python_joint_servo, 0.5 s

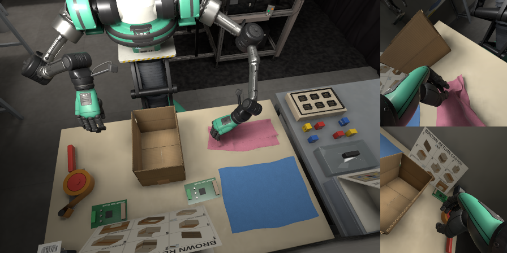R joints 49 48 -35 127 44 -99 50, 465 -179 1055, 0 -1 -100, 100 -1 0, 34, tips 15 22 124, 21 71 125, 4 71 125, -12 71 122, -27 74 109. L joints 53 59 -61 80 109 -71 -82, 470 278 850, 0 -1 -100, -1 100 -1, 2, tips 13 -38 123, 23 -55 127, 2 -56 126, -13 -55 121, -28 -57 109. Torso joints 297. Base. Camera 921 64 1711, -50 9 -86, 17 99 0
right.servo_j([0.863, 0.844, -0.610, 2.215, 0.762, -1.729, 0.864])
right.gripper.move(0.034)
right.move_thumb(0.015, 0.022, 0.124)
right.move_index(0.021, 0.071, 0.125)
right.move_middle(0.004, 0.071, 0.125)
right.move_ring(-0.012, 0.071, 0.122)
right.move_little(-0.027, 0.074, 0.109)
left.servo_j([0.921, 1.024, -1.063, 1.404, 1.899, -1.231, -1.426])
left.gripper.move(0.002)
left.move_thumb(0.013, -0.038, 0.123)
left.move_index(0.023, -0.055, 0.127)
left.move_middle(0.002, -0.056, 0.126)
left.move_ring(-0.013, -0.055, 0.121)
left.move_little(-0.028, -0.057, 0.109)
torso.move(0.297)
base.move(0.000, 0.000, 0.000)

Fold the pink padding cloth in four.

left.servo_j([0.916, 1.003, -1.068, 1.373, 1.884, -1.226, -1.439])
left.gripper.move(0.040)
left.move_thumb(0.015, -0.019, 0.124)
left.move_index(0.022, -0.076, 0.126)
left.move_middle(0.003, -0.074, 0.125)
left.move_ring(-0.013, -0.073, 0.121)
left.move_little(-0.028, -0.077, 0.109)
